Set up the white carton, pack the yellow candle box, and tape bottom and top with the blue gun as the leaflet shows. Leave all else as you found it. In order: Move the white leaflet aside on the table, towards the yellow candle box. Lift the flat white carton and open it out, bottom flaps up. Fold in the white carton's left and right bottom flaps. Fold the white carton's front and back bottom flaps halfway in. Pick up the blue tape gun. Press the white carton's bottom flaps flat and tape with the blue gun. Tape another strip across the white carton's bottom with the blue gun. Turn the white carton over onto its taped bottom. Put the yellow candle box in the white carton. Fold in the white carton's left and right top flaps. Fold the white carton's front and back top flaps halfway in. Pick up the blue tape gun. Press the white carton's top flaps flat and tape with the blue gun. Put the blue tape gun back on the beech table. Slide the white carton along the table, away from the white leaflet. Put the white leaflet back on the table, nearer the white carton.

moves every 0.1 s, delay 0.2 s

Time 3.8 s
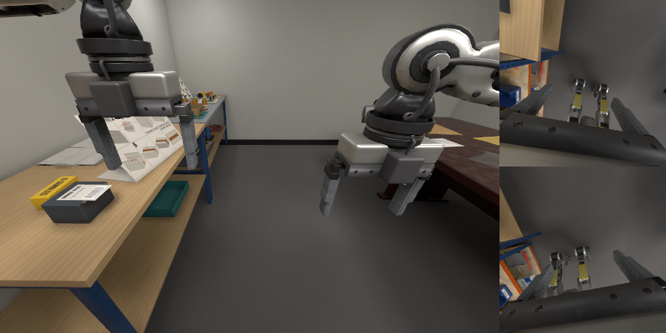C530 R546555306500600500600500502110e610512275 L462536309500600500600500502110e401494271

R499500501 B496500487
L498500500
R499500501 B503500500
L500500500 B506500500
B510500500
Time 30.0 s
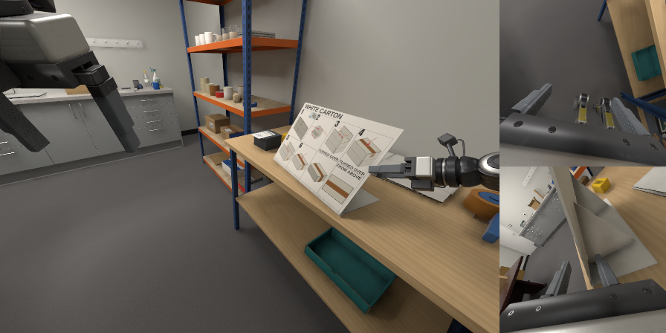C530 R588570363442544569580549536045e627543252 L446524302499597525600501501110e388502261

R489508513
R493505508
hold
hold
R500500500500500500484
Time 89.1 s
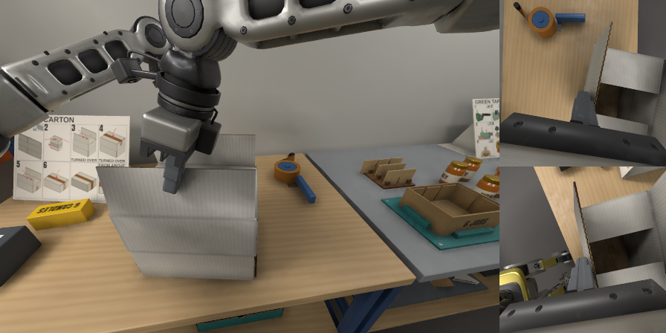C530 R468543306463593501503500600000e557486285 L472544351537593507497509400000e414517293

R503514520501501508500 L497514480494501492500
R505517518501500506500 L496517482495501494500
R506521515e507511506 L494520485
R507522512500500500500e503508505 L494522489
R508524508 L493524493498500501500
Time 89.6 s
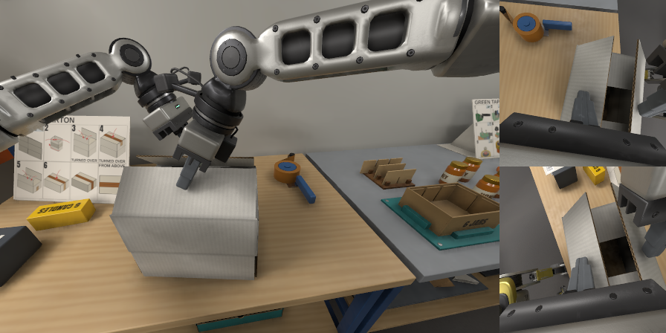C530 R469550315449586502503500600000e565494291 L471550341551586500497502400000e401525288

R508523506 L492523497
R506517503 L494517499
hold
hold
R502502500 L497502501
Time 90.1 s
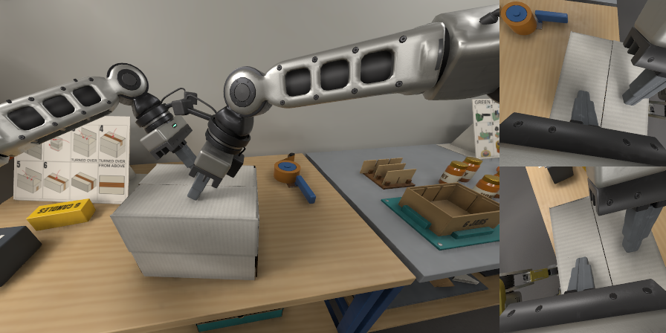C530 R471557318449586502503500600000e566497293 L470557339551586499497500400000e398529286

R502490497 L497491504
R503476494 L496477507
R506466492e504484488 L493466508
R511463492 L489463508501500501500
R515460492500500499500 L485460508501500501500e509477501
R517462492 L484462507
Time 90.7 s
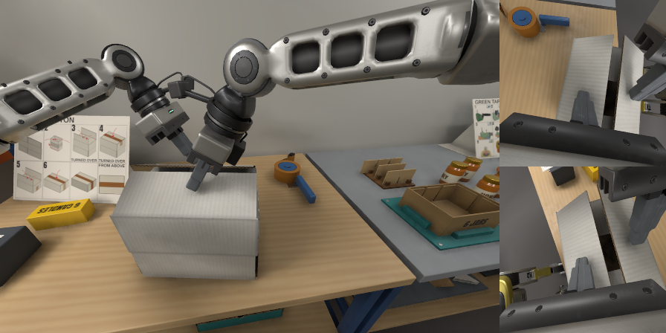C530 R473548316450586501503500600000e568494290 L468548341550587498497500400000e401525287

R512476495500500499500 L489476505501500501500
R504492499 L496492502
hold
hold
R500500499
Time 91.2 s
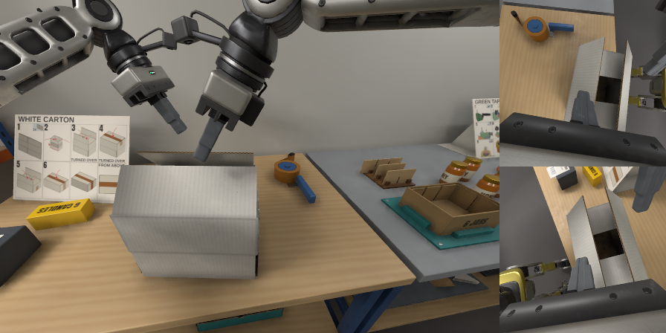C530 R479533313451587502503500600000e573489285 L462533344549587499497501400000e404517287

R500496499e499494499 L500497500e500495500
R500490500e499487499 L500490500e500489500
R500482500e499481500 L500482500e501482500
R500476500e499479500 L500477500e502478501
R500475500e499478500 L500475500e502477501
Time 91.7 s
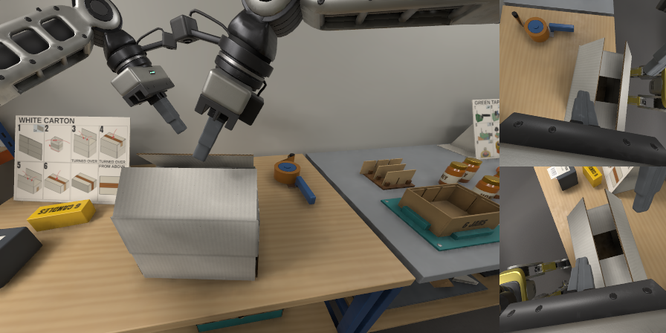C530 R479533313451587501503500600000e572488284 L462533344549587499497501400000e404517287

R500477500e499478500 L500476500e502478501
R500479500e500479500 L500479500e501479500
R500480500e500480500 L500481500e500480500
R500480500e500480500 L500480500e500479500
R500481500e500480500 L500480500e500480500
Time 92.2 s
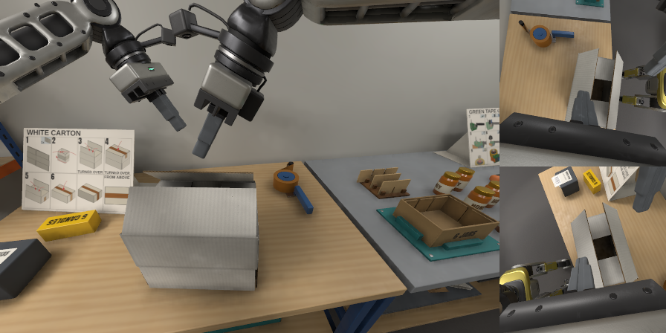C530 R479532313451587502503500600000e572488284 L462532344549587499497501400000e405516287

R500481500e500480500 L500480500e500480500
R500481500e500480501 L500481500e500480500
R500482500e500480501 L500483500e499481500
R500488500e500483501 L500489500e498485500
L500496500
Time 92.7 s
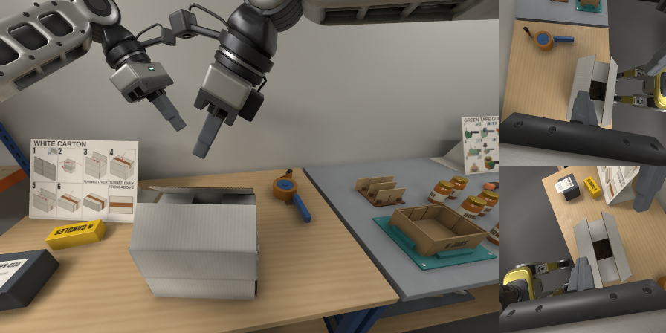C530 R479532313451587502503500600000e572488284 L462532344549587499497501400000e405516287

hold
L500500500
hold
hold
L490503499498492504510
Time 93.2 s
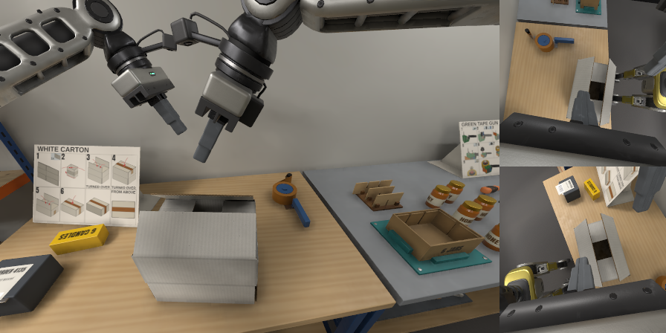C530 R479534313451587501503500600000e572488284 L462534344549587499497501400000e404517287

L480506498496483509508
L473508497496478511500
L470508496496475512504
L467509495496471513500
L465509495497469513504e486491485
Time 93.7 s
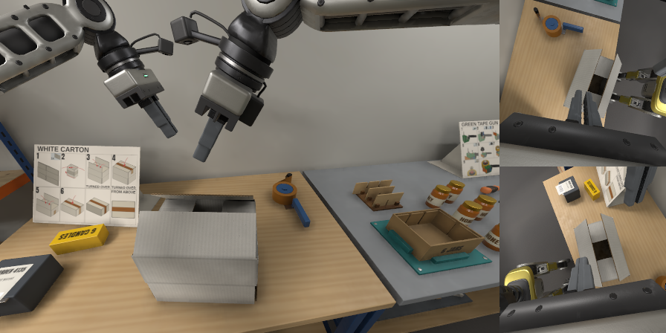C530 R479533313451587502503500600000e572488284 L453536343537593506523497403006e399516283

L463509494498468512500
L462508493499468512504
L463509492500467511500
L463508491501467510503
L462508490503467510500
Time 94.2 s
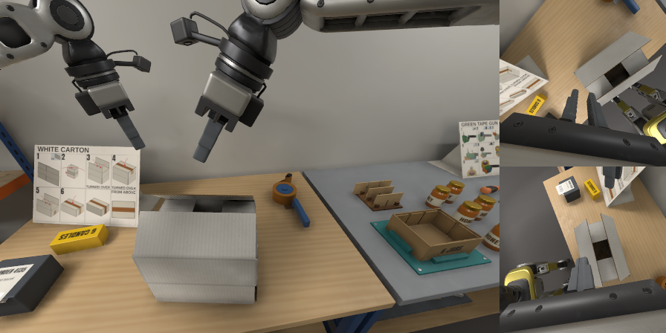C530 R479534313451587502503500600000e572488284 L435541340511598514569503428018e393514276

L462508489504467509505
L463508489505467508500
L463507488506467508504e488501483
L464508487507467508500
L464508486509467507504
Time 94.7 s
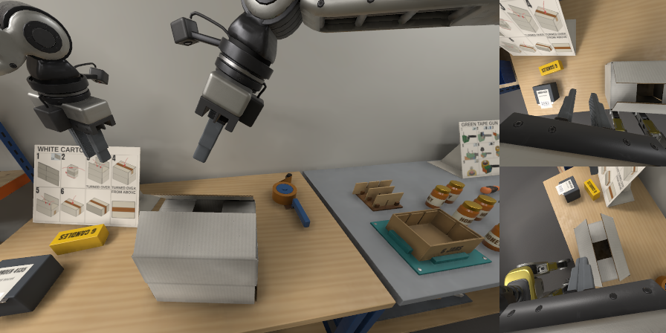C530 R479534313451587502503500600000e572488284 L413546333481596518597522488030e384515266

L465509486510468506500
L465509485511468506505
L466510484513468506500
L466510484514469506504
L467510483515470505500
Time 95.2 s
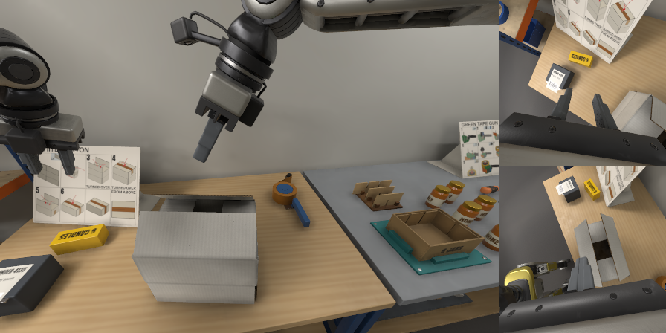C530 R479534313451587502503500600000e572488284 L396550326460590517585529544039e379519259

L469511483516470504504
L472511484516472504500
L474510485516475504503
L478509487515478503500
L482509489513482502500
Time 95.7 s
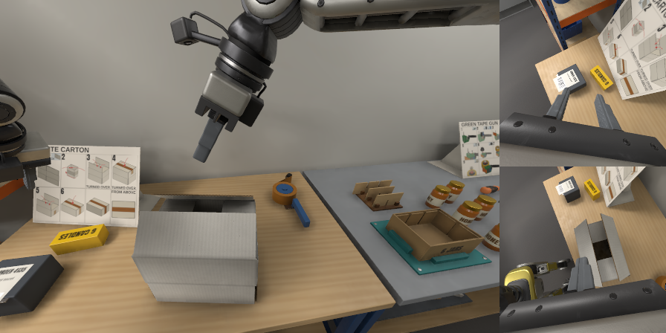C530 R479533313451587502503500600000e572488284 L377556316442580513540514591050e373527247

L490505494508490501500
hold
L500500500
hold
hold
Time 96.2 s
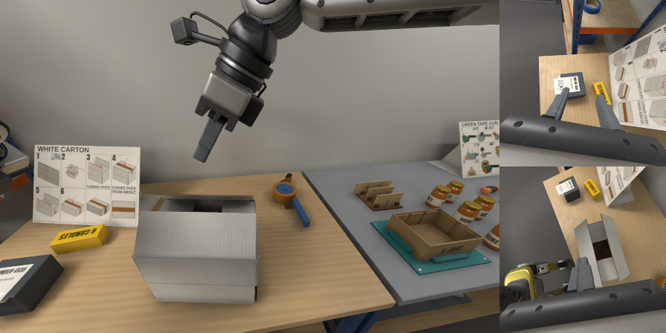C530 R479534313451587502503500600000e572488284 L371559312437577513519499598050e372530243

B500500496
B500500489
B500500480
B500500472
L501499501 B500500464
R501500500 B500500456
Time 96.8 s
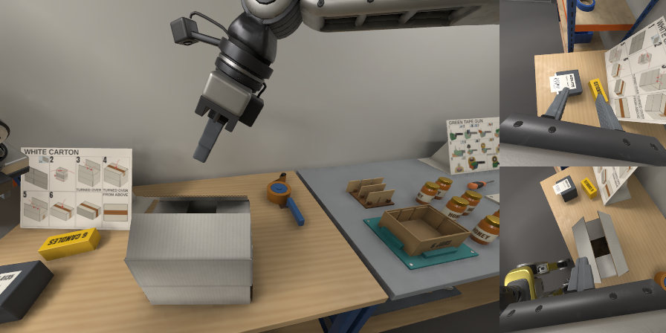C530 R479534313451587502503500600000e572488284 L371559312437577513519500598050e372530243

B500500449
B500500444
B500500438
L500500501 B500500432
R501500501 L501500501 B500500428
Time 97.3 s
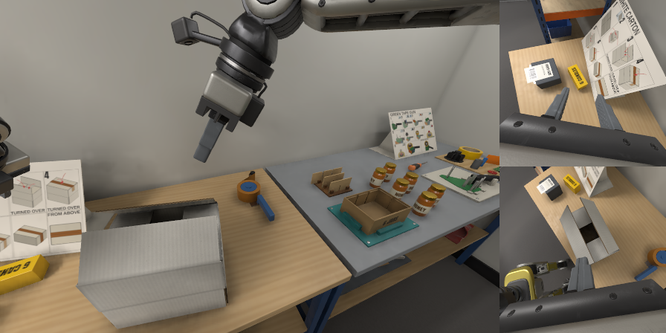C530 R479534313451587502503500600000e571488286 L371559312437577513519500598050e371530240

B500500425
B500500421
B500500419
B500500418
B500500418
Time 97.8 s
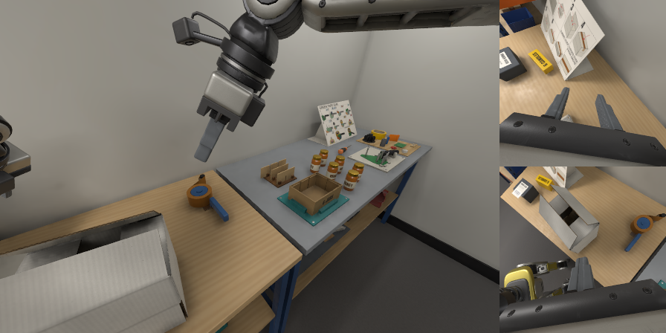C530 R479534313451587502503500600000e573488284 L371559313437577513519500598050e372530243

L500500500 B500500418
B500500419
B500500421
B500500424
B500500427
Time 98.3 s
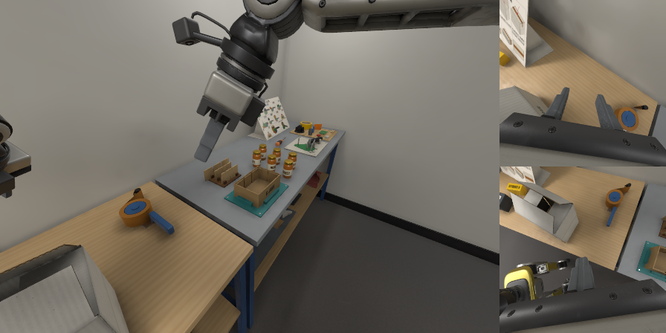C530 R479534313451587502503500600000e571488287 L371559313437577513519500598050e371530239

B500500432
B500500437
B500500443
L499500499 B500500449
B500500456
